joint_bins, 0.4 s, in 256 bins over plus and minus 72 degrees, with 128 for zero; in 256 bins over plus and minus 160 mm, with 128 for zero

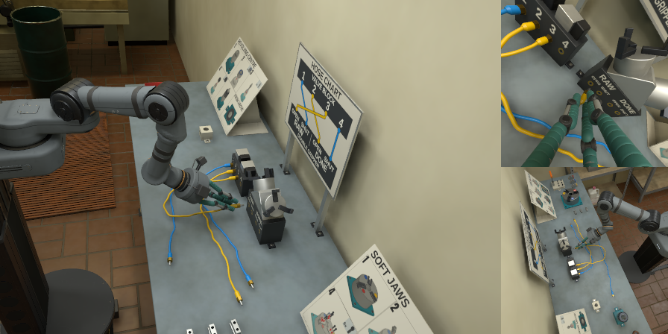R joints 6 30 67 131 -8 -80 101, 646 -161 64, 80 0 -61, 61 1 80, 16. Torso joints 878. Base. Camera 325 -1077 1025, 29 72 -63, 95 -29 11

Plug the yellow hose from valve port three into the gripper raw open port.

129 127 130 124 126 129 128 0 128 128 128 128
